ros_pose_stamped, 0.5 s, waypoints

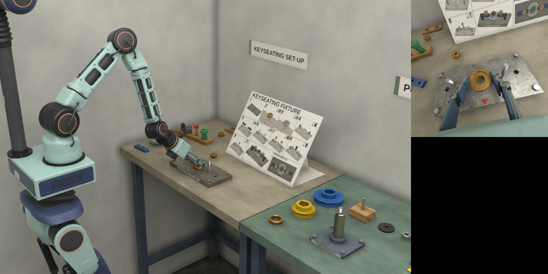R 566 -90 44, 70 0 -71, 0 -100 0, 58. Base. Camera -615 -1649 988, 57 73 -39, 79 -62 -1
pose: {position: {x: 0.5658, y: -0.0899, z: 0.0435}, orientation: {x: 0.925, y: 0.000, z: 0.380, w: 0.001}}
gripper: {position: 0.0583}
base: {forward: 0.0000, left: 0.0000, turn_left: 0.000}

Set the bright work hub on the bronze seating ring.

pose: {position: {x: 0.5631, y: -0.0902, z: 0.0536}, orientation: {x: 0.925, y: 0.004, z: 0.380, w: -0.001}}
gripper: {position: 0.0733}
base: {forward: 0.0000, left: -0.0001, turn_left: 0.000}
